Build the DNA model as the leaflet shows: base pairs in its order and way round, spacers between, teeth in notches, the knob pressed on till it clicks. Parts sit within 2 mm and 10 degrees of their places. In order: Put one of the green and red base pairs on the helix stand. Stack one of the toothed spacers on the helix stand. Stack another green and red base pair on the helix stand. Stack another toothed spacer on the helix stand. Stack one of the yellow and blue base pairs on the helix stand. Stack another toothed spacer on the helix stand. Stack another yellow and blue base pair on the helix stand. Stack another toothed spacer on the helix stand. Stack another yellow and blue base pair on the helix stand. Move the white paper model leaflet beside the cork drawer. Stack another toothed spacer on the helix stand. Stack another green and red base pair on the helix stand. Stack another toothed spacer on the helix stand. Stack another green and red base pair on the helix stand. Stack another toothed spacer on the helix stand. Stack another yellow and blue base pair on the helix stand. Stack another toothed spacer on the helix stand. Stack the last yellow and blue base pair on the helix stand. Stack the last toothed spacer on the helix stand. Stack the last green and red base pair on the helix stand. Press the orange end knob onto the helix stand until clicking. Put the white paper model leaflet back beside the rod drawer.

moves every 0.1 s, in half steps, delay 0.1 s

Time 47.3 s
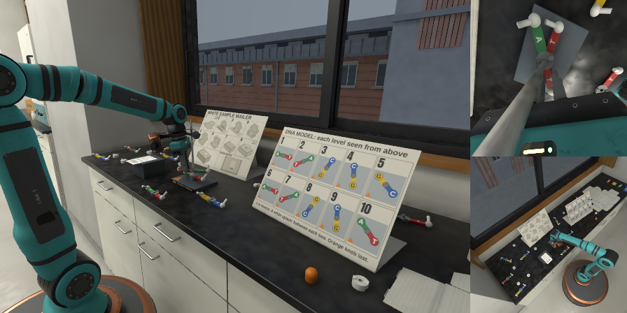C517 R446592513517598497484500401015

R500500497500500500517
R500498497
hold
R499492499
R499482499
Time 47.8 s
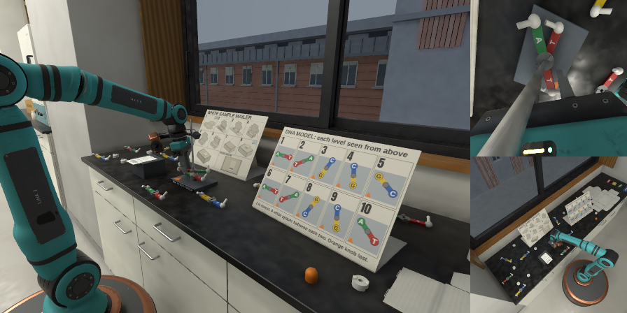C517 R446592513517598497484500401032

R499464499
R499428499
R499392499
R499360499
R499346499
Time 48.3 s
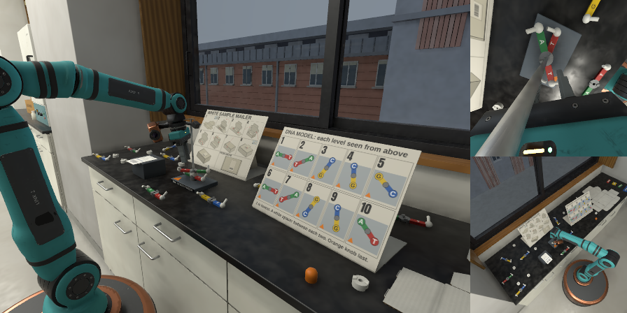C517 R446578513517598497484500401032

R499338499
R499338499
R499342499
R503354494
R517378477
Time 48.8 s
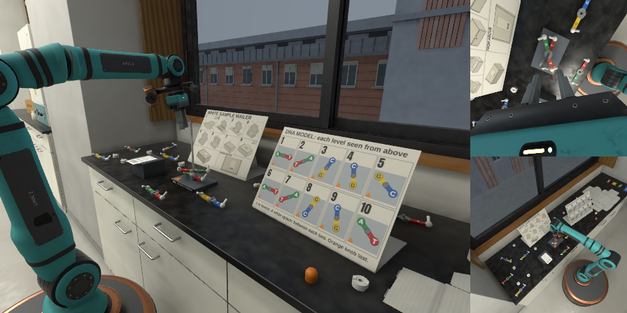C517 R446541513517598497484500401032

R536406454
R561442421499502499500
R581472396500504497500
R593502379499506496500
R599520374499508496500
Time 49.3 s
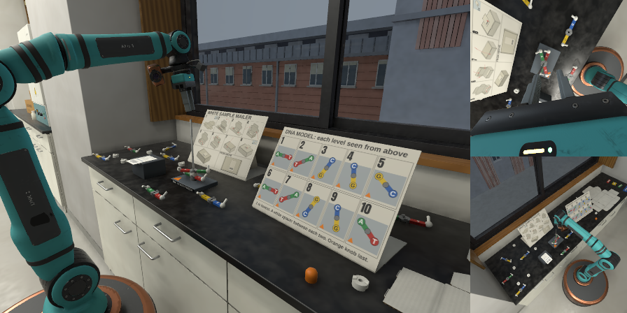C517 R459528496518598498482501402032

R600536375497510494500
R599544376499510493500
R598550377497512492500
R595554378497512492522
R595558381495512493500
